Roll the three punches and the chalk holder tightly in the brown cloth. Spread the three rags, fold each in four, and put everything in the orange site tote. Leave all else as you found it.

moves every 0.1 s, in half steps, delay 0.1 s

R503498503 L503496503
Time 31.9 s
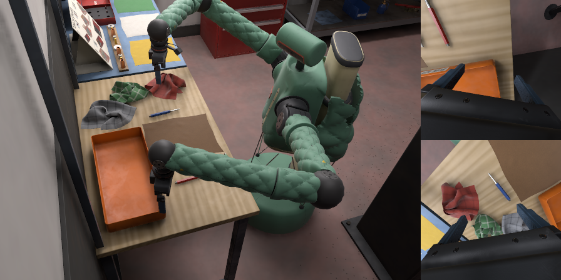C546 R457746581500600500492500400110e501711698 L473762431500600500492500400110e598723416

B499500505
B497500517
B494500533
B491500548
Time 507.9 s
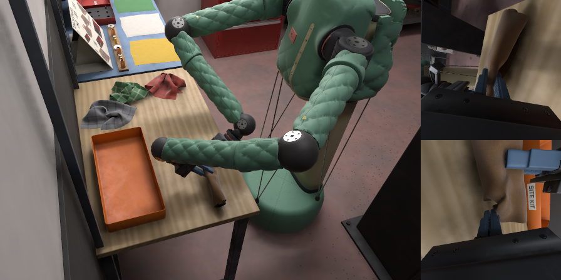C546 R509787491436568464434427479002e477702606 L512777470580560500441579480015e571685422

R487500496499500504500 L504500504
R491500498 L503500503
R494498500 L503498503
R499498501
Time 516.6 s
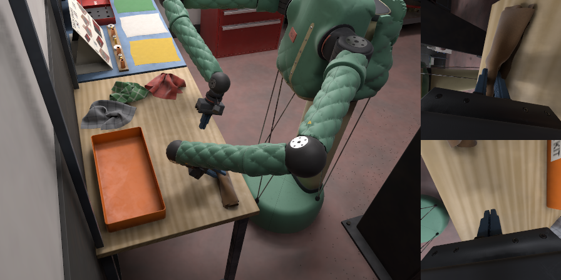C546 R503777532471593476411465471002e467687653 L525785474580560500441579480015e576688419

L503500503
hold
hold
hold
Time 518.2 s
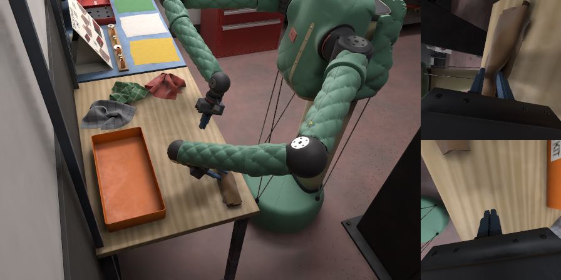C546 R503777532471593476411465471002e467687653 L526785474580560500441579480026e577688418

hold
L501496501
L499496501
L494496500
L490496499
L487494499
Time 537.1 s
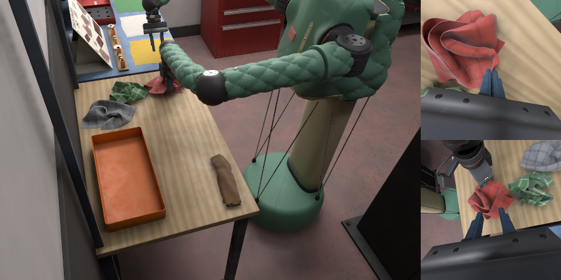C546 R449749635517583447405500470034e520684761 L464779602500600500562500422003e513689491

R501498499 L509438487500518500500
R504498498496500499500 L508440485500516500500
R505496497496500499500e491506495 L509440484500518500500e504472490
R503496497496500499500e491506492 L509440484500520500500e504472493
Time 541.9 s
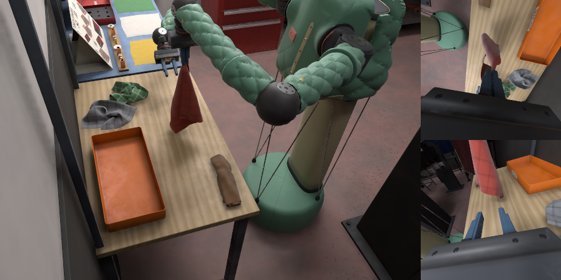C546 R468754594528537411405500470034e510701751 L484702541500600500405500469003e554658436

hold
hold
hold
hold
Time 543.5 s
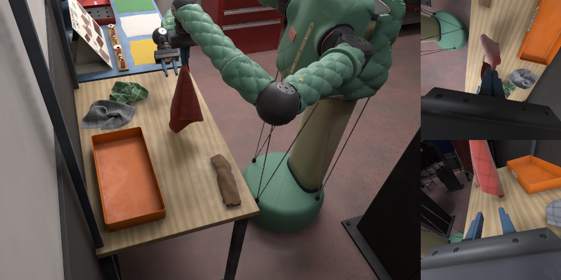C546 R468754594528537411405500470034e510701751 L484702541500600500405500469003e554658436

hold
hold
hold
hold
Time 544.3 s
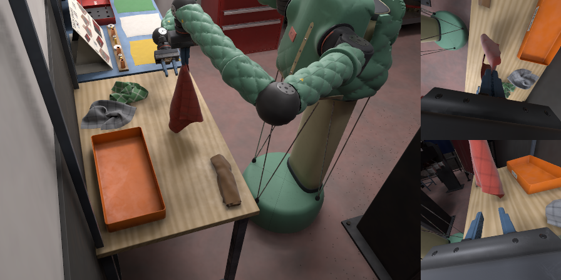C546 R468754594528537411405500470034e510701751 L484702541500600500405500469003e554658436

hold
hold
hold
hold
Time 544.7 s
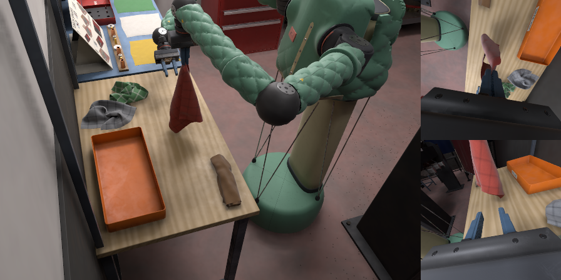C546 R468754594528537411405500470034e510701751 L484702541500600500405500469003e554658436

hold
hold
hold
hold
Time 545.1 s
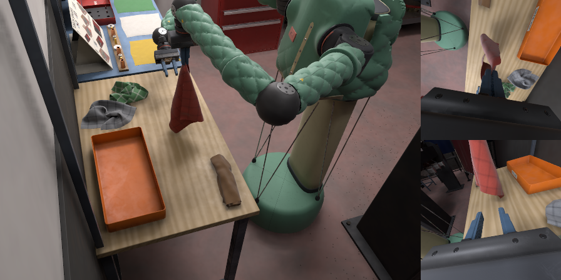C546 R468754594528537411405500470034e510701751 L484702541500600500405500469003e554658436

hold
hold
hold
hold
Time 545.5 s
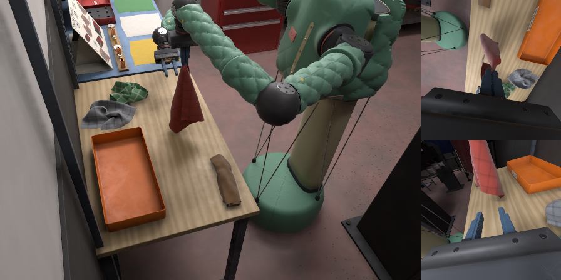C546 R468754594528537411405500470034e510701751 L484702541500600500405500469003e554658436

hold
hold
hold
hold
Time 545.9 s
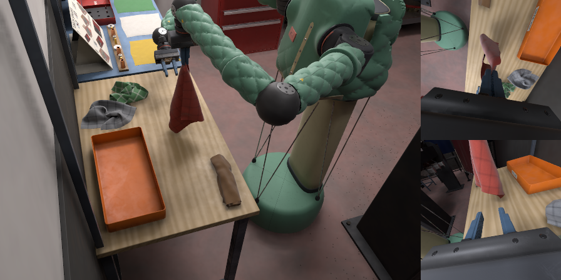C546 R468754594528537411405500470034e510701751 L484702541500600500405500469003e554658436

hold
hold
hold
hold
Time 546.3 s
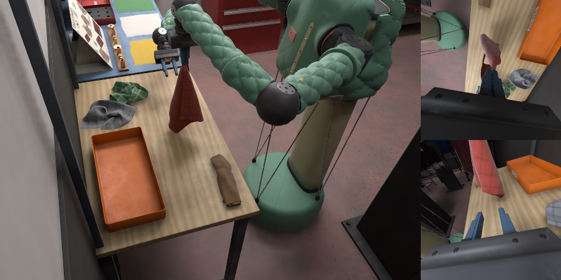C546 R468754594528537411405500470034e510701751 L484702541500600500405500469003e554658436

hold
hold
hold
hold
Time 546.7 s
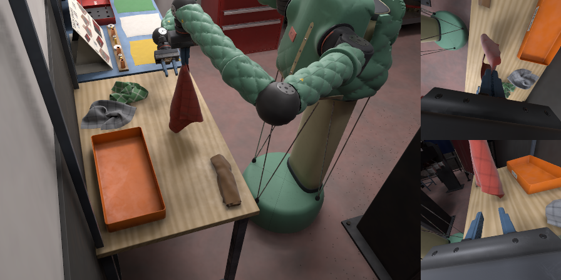C546 R468754594528537411405500470034e510701751 L484702541500600500405500469003e554658436

hold
hold
hold
hold
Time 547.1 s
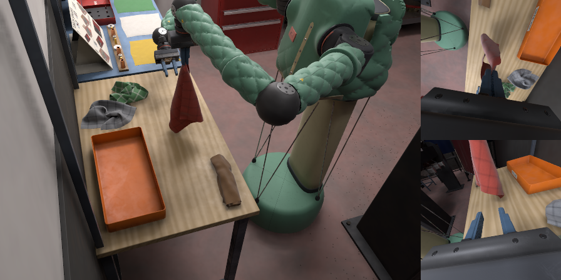C546 R468754594528537411405500470034e510701751 L484702541500600500405500469003e554658436

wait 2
R501498499500500500496 L503496500500502500500
R503498497 L503496500500506500500
R503498494 L504498498500510500500e493504505
R501496490 L503498497500514500500e495504503
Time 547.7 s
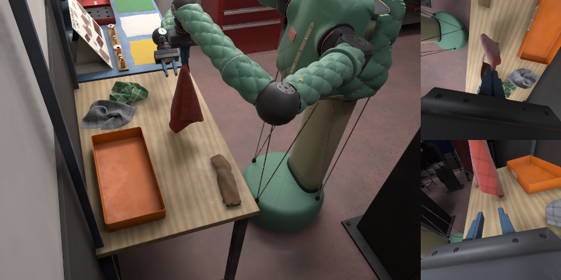C546 R468754594528537411405500470030e510702751 L484701541501600500404501471003e554658437

R499496486497500500500 L503496497501518501500
R501498484 L503498500501520501500
R501500484496500499500 L504498498500520500500
R499498483496500499500 L503496500500520500500
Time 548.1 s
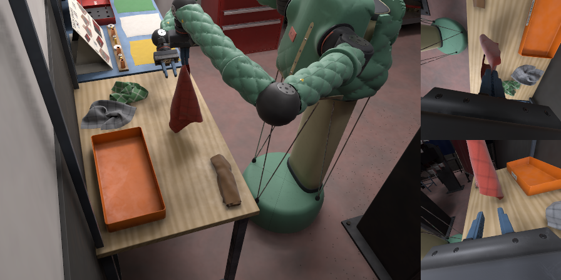C546 R467754591528536411405500470030e508703749 L484702541500600501402500483003e554658436

R499500483496500499500 L503496500500520500500
R499498480 L504498498500522500500
R499498480496500499500 L504498498500522500500
R499498480 L504498498500520500500
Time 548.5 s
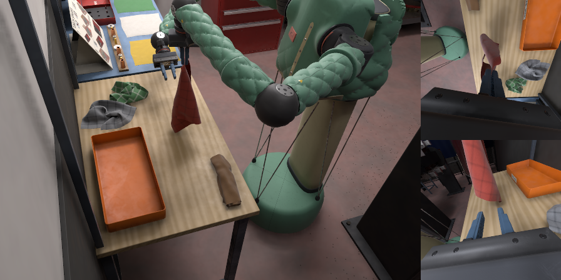C546 R466755588529533410405500469030e506705747 L484701541501600500400501498003e554659436

R499500483496500499500 L503498500500520500500e493502505
R499498483 L503496500500520500500
R500498482496500499500 L504496498501520501500
R499498480496500499500 L504498498501520501500
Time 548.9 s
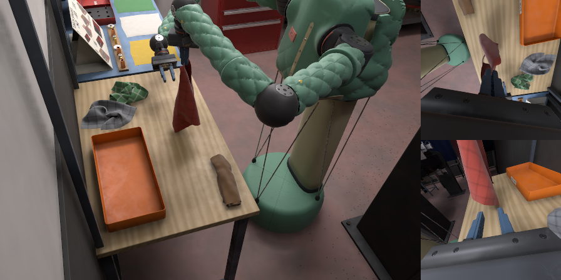C546 R466755584529530409405500469030e505708744 L484702541501600500401501512003e554659437

R499500480496500499500e482512475 L503498497500520500500
R499498480e482510475 L501496499500522500500
R499498483497500500500e485514478 L503496500500522500500
R499498483496500499500 L504498498500520500500
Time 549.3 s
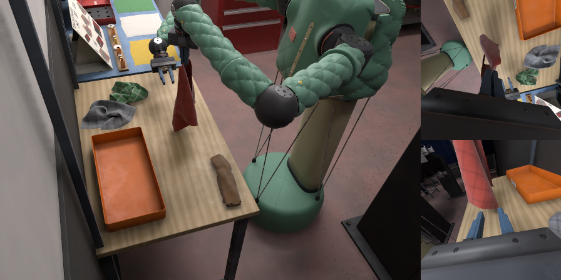C546 R465755580530527408405500469030e502709741 L484701541501600500404500527003e553660436

R499498483496500499500 L504498498499520501500
R500498482496500499500 L504496498499520501500
R500500482 L504496498500520500500
R499500480496500499500 L503498500500522500500
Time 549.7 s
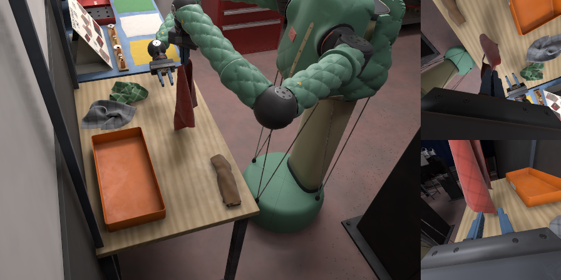C546 R464756577530524408405500469030e501712739 L484701541500600500409500541003e553661436

R499498480 L501498499501522501500
R498498482496500499500 L503498500501520501500
R499498483 L504496498500520500500
R500500482496500499500 L504496498500520500500
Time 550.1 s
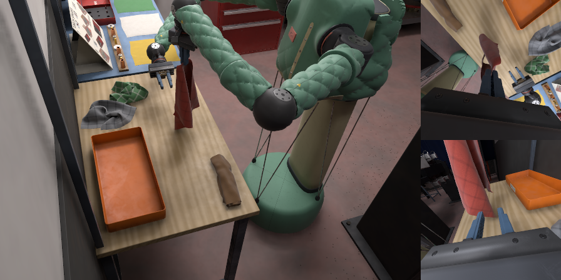C546 R463756573530521407405500469030e499715736 L484702541500600500416500554003e553663436

R500498482 L503496500500520500500e493504505
R501500484497500500500 L504498498500520500500
R498496487497500500500 L504496498500520500500
R501498490 L503498497500518500500
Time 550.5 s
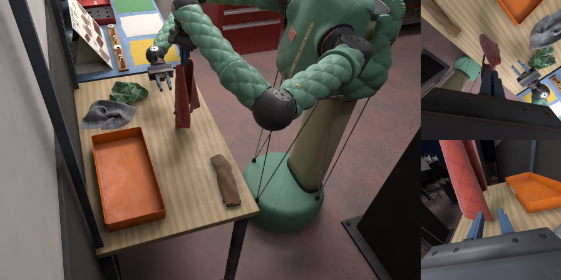C546 R463756570531519407405500469030e498717733 L484701541500600500425500566003e553663437

R502498491499500499500 L501496499501512501500
L503498500501508501500
hold
hold
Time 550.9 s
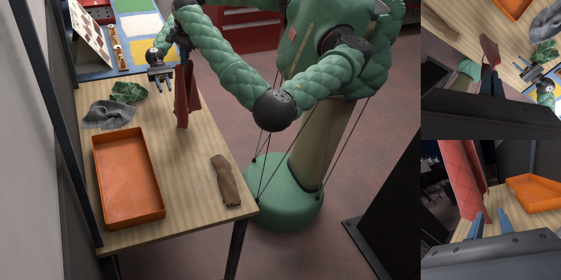C546 R462757568531518406405500469030e498719732 L484701541500600501432500573003e553664436

hold
hold
hold
hold
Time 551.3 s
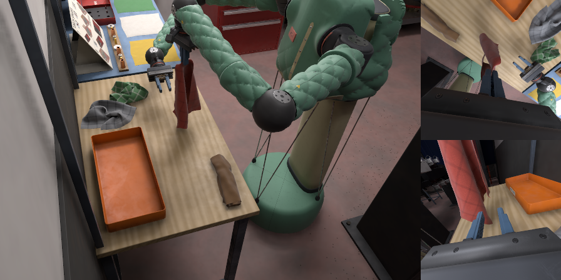C546 R462757568531518406405500469030e498719732 L484702541500600500432500574003e553664436

hold
hold
hold
R501496499
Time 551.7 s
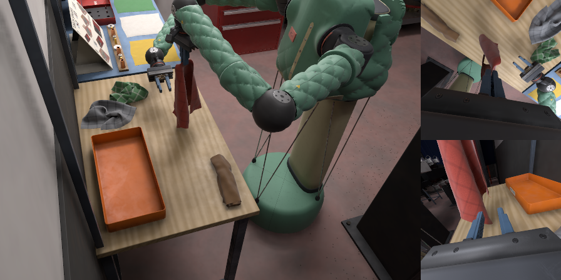C546 R462757568531518406405500469030e498719732 L484702541500600501432500574003e553664436

hold
hold
hold
hold
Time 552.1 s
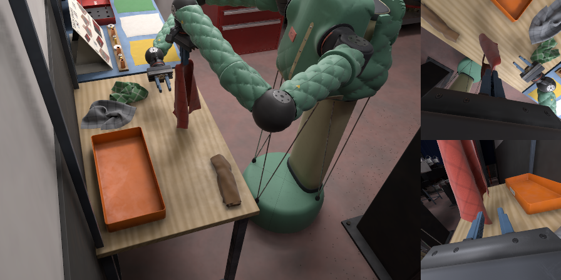C546 R462757568531518406405500469030e498719732 L484702541500600501432500574003e553664436

hold
hold
hold
hold
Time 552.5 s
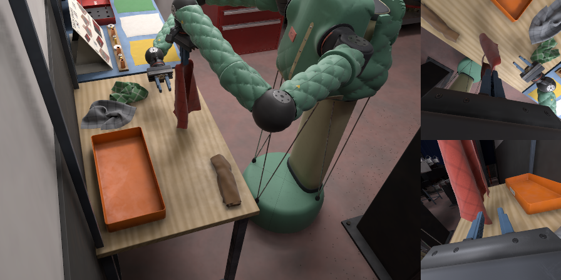C546 R462757568531518406405500469030e498719732 L484702541500600501432500574003e553664436

hold
hold
hold
hold
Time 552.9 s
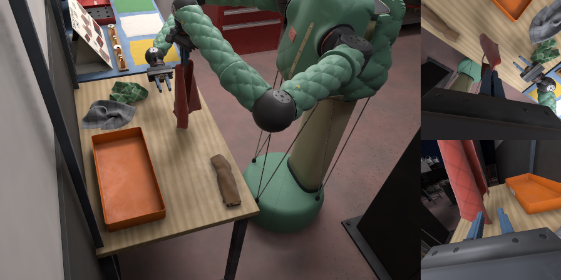C546 R462757568531518406405500469030e498719732 L484702541500600501432500574003e553664436

hold
hold
hold
hold
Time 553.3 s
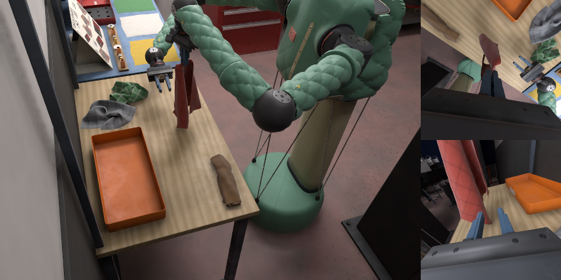C546 R462757568531518406405500469030e498719732 L484702541500600501432500574003e553664436

hold
R504498496500500500496
R505498491500498500500
R506496481500494500500
R507496474500490500500
R507496468500488500500
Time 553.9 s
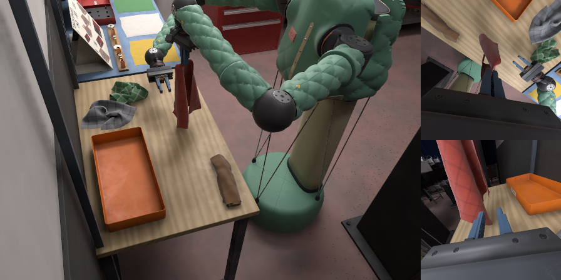C546 R463757567532517407406500467026e497719730 L484702541500600500432500574003e553664436

R507498466500488500500e469504451
R508496464500486500500e469504448
R508494464501486501500
R508496467501488501500
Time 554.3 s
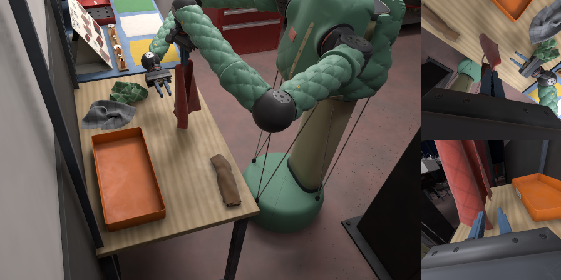C546 R464757560541517410409500458026e491719722 L484702541500600501432500574003e553664436

R508496464500488500500
R508498467500488500500
R512498465499490501500
R515500468500494500500
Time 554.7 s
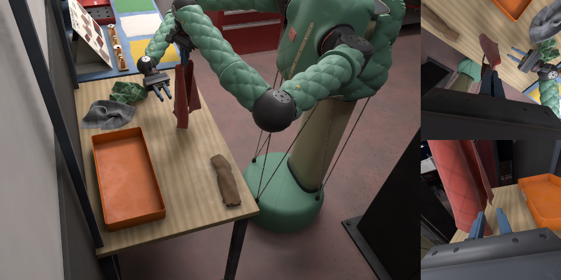C546 R465757553549517415413500450026e487721714 L484702541500600500432500574003e553664436

R518500468
R520500469e485506465
R522502469
R521502471
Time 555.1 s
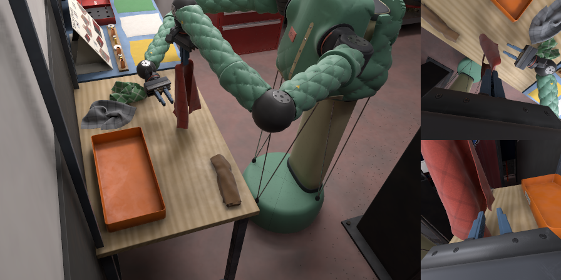C546 R468757546551517416415500448026e485722708 L484702541500600500432500574003e553664436

R521504471
R521504471
R521502471
R518502474
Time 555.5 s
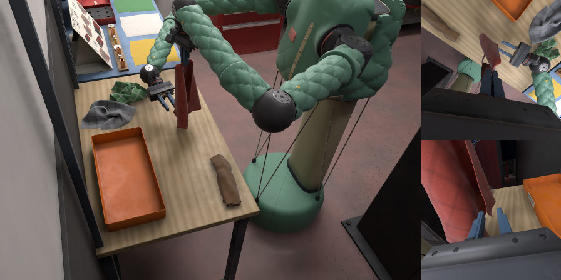C546 R472759540551517416415500448026e483723704 L484702541500600501432500574003e553664436

R517502475
R515500481
R509498490
R504498496
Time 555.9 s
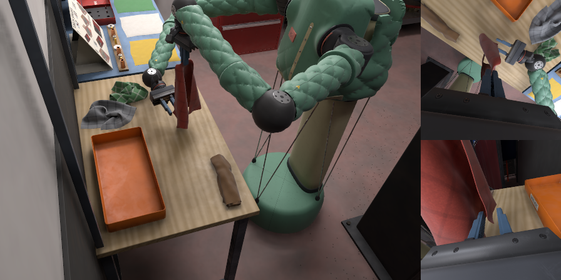C546 R475759535551517416415500448026e482725700 L484702541500600501432500574003e553664436

hold
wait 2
R503498500499500501474
hold
hold
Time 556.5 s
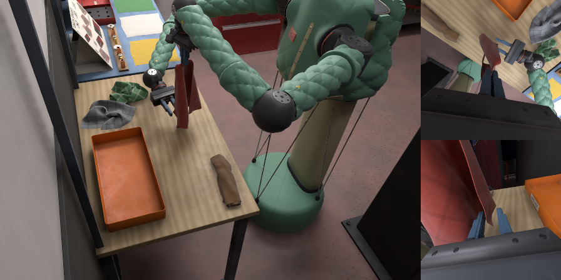C546 R475759535551517416415500448026e482725700 L484702541500600501432500574003e553664436

hold
hold
hold
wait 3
R499494499503496503500 L506498500
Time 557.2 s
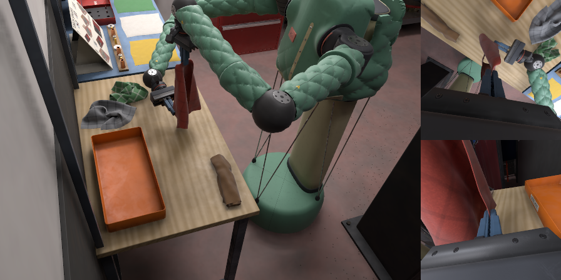C546 R475760535551517416415500448002e482725700 L484702541500600501432500574003e553664436

R494492495505494507500 L507498498500502500500
R488490489506490514500e478474462 L512500495500504500500
R485490487507486517500e473466452 L515502495500506500500
R481484483507482522500 L518502495500506500500
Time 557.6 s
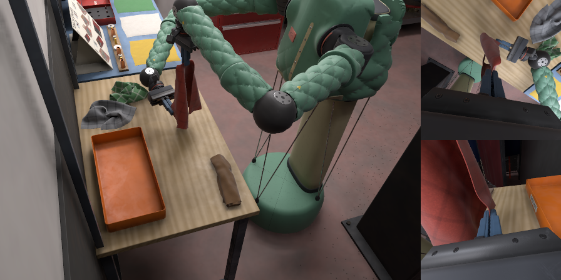C546 R473759533554523419418496444002e480722698 L486702541500600500434500575003e553664436

R478484483508482524500 L520502496500506500500
R479482484510482525500 L521502495499508501500
R481478485510482525500 L521504495499508501500
R482478487510482525500 L520502496500508500500
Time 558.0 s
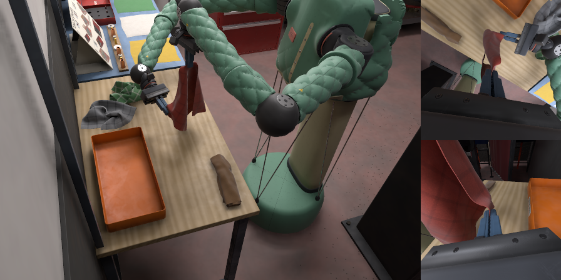C546 R468756530559537428427487433002e475712689 L489703539500600500438500578003e555665434

R484478485508482524500 L521502497499508499500
R484476485510482525500 L520502496499508499500
R485476487510480525500 L520504496500506500500
R484472485510480525500 L520504496500506500500
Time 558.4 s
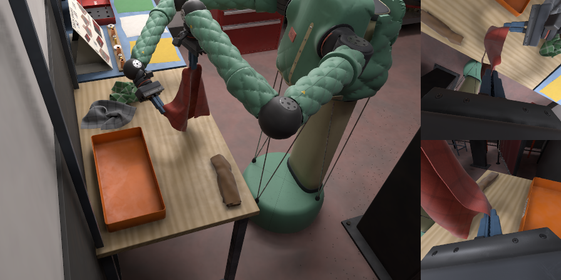C546 R464752527560551439439480423002e471702680 L493704538500600499442501581003e557666433

R486472485508482524500e487452443 L521502495500508500500
R487470488508482524500e488452441 L520502496500508500500
R488468489510482525500 L520502496500506500500
R491470489510482525500 L520504499500508500500
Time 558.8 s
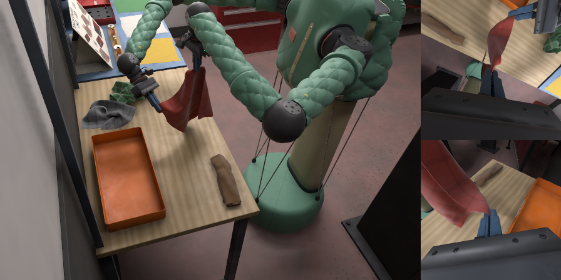C546 R461746524558565451454476414002e469690671 L496706537500600499446500584003e559667430

R492468490510482525500 L518504498500508500500
R494466492508482524500 L518504498500508500500
R495466490508480524500 L520502496500506500500
R497468492510480522500 L521502497500506500500
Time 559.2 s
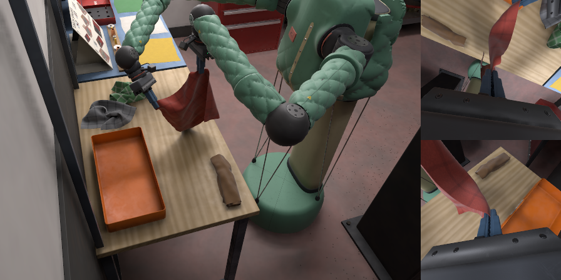C546 R459740521551577463470475408002e468679663 L500707536500600500451500587003e562668429

R497466492511482523500 L518502498500508500500
R495464493510482525500 L518502498500508500500
R497462492508482524500 L518502500500508500500e507506495
R498462493508482524500e508454456 L518502500500506500500
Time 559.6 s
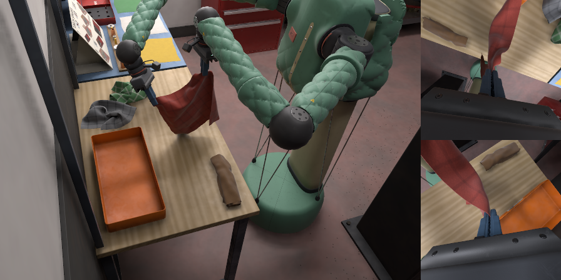C546 R458733519541588475487478403002e468669656 L504708535500600500456500590003e564669427

R500462494508482524500 L518502498500506500500
R501460496508480524500 L520502496500508500500
R503462494510480525500 L520504499500508500500
R504462496510482525500 L517504499499508499500
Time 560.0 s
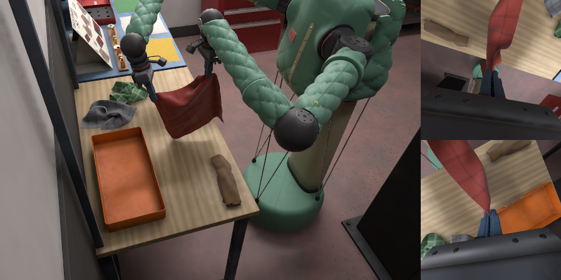C546 R457726517529595485504483401002e470658649 L507709534500600500461500592003e567669425

R508460497508482524500 L518504498499508499500
R513458498508482524500 L520504499500508500500
R513458498508482524500 L520502499500506500500
R513460498510482522500 L518500498500506500500
